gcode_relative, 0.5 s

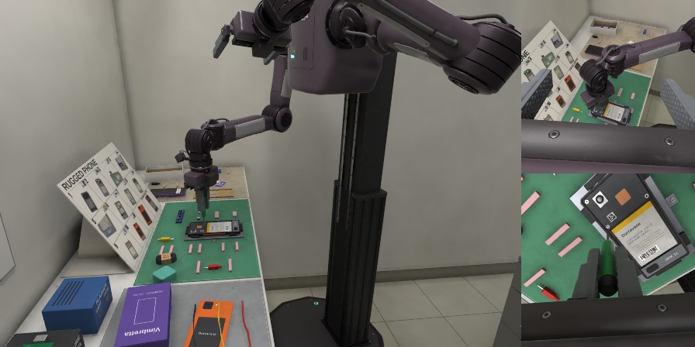R 435 -21 113, 1 0 -100, -73 -68 0, 14. L 352 174 557, 15 -88 -45, -99 -11 -13, 110. Base. Camera 566 939 562, -30 -89 -34, -95 32 0

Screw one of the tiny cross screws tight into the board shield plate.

T1 G91 G1 X0.6 Y-2.3 Z1.4 A0.2 B0.0 C56.1 S0.1
